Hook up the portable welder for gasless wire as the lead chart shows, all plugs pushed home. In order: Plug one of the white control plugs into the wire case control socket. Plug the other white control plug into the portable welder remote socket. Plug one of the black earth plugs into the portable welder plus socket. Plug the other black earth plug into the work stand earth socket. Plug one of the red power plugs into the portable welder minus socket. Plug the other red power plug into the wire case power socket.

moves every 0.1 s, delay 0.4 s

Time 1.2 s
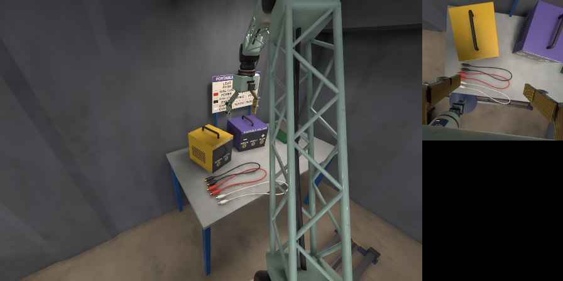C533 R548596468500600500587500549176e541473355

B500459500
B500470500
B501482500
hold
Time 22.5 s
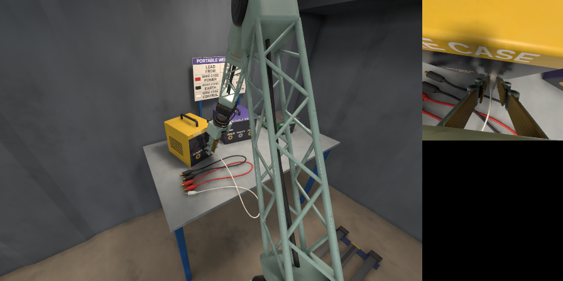C533 R501650455477595523571500570032e529478363

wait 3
R502487499
R502474496500499500500
R498468484500495500500
R492474473500491500500
R487481461500487501500
R485487454499484501500
R483493452498482501500
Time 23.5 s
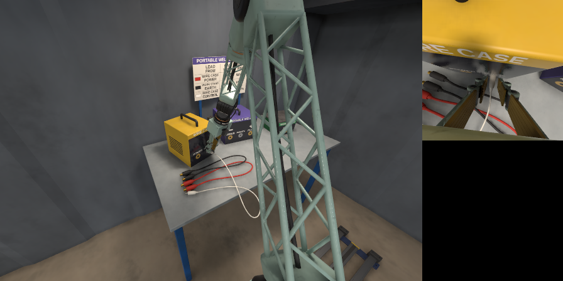C533 R501645455477595523571500571032e529475359

R483495451498482502515
R483498451497482502500
R483500451497482502500
R483501451497482502500
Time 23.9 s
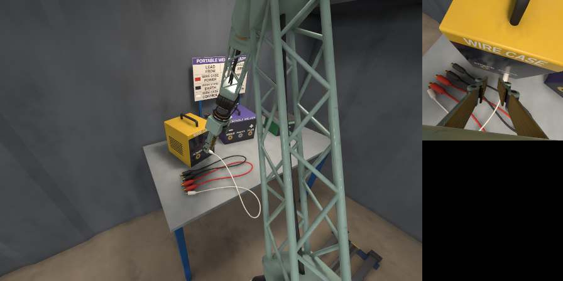C533 R497636440473594520557499582032e529467346

R483502451497482502500
R483503450497481501500
R484505451497482501500
R485505454496483502500
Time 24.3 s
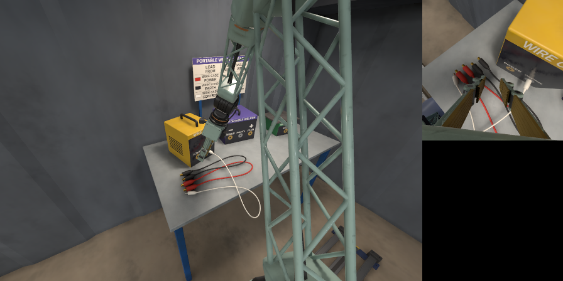C533 R489634419468594512534500594047e528462337

R486506458496484502500
R488507466497487501500
R491506474498490501500
R495503486498494501500
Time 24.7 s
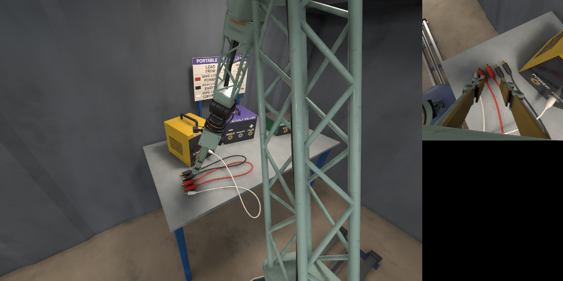C533 R483635398465594502509501600047e526459331

hold
R500501499
hold
hold
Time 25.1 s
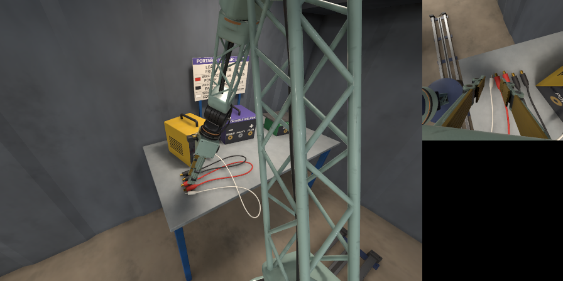C533 R478637383465593494490503599047e523458329

hold
R507510501500500499480
R516521503500501499500
R521529505499501499500
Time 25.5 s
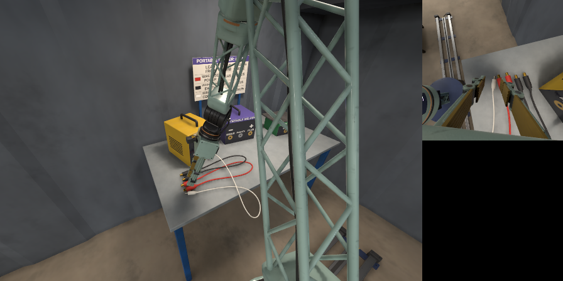C533 R477638382464593492488504599047e523458329

R522530504500501498500
R516530503500501498500
R510529501
R504524501
